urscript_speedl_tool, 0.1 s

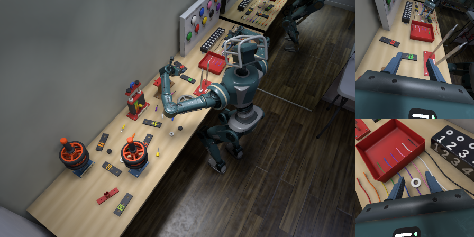R 416 1458 1852, -66 67 -34, -47 -1 88, 54. L 3 1277 1384, 50 53 68, 80 0 -59, 64. Base. Camera 1521, -1 81 59, 100 1 0

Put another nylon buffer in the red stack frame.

speedl(in_tool([-0.065, -0.006, 0.067, 0.00, 0.00, 0.00]), a=5) # right
rq_move(130) # right
speedl(in_tool([0.000, 0.000, 0.000, 0.00, 0.00, 0.00]), a=5) # left
rq_move(106) # left
set_base([0.000, 0.000, 0.00])
